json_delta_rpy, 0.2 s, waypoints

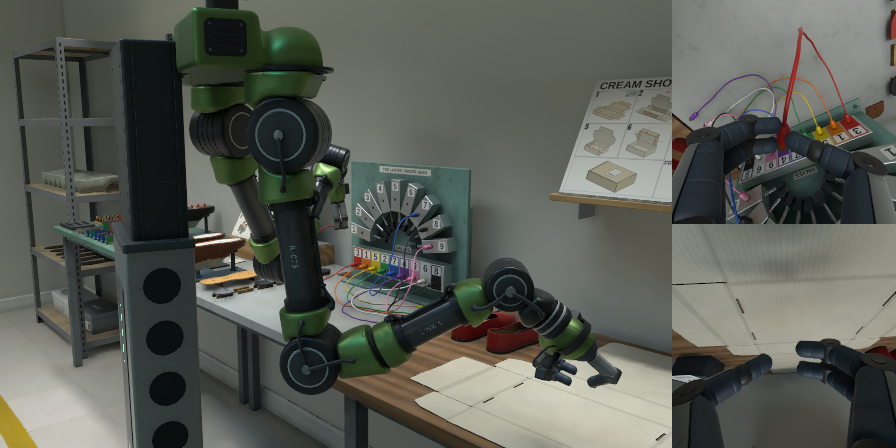R 516 -440 124, 55 20 -81, -35 94 0, 23, tips 0 -20 130, 12 20 130, -12 20 130. L 486 492 240, 15 5 -99, 26 96 9, 4, tips 0 9 125, 12 -11 131, -12 -13 131. Base. Camera -255 -1171 564, 40 90 -17, 92 -40 -1

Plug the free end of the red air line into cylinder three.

{"right": {"position": {"x": 0.1, "y": -0.7, "z": -0.2}, "rotation": {"roll": 0.2, "pitch": 0.7, "yaw": -0.2}, "grip": 0.19, "thumb": {"thumb_x": 0.0, "thumb_y": -0.9, "thumb_z": 0.0}, "index": {"index_x": 0.0, "index_y": 0.8, "index_z": 0.1}, "middle": {"middle_x": 0.0, "middle_y": -0.2, "middle_z": 0.3}}, "left": {"position": {"x": 83.2, "y": 60.7, "z": 63.6}, "rotation": {"roll": 6.6, "pitch": -1.4, "yaw": 18.0}, "grip": 0.00, "thumb": {"thumb_x": 0.0, "thumb_y": -19.9, "thumb_z": -15.9}, "index": {"index_x": 0.0, "index_y": 21.0, "index_z": -15.0}, "middle": {"middle_x": 0.0, "middle_y": 21.1, "middle_z": -13.9}}, "base": {"forward": 0.0, "left": -0.3, "turn_left": 0.0}}
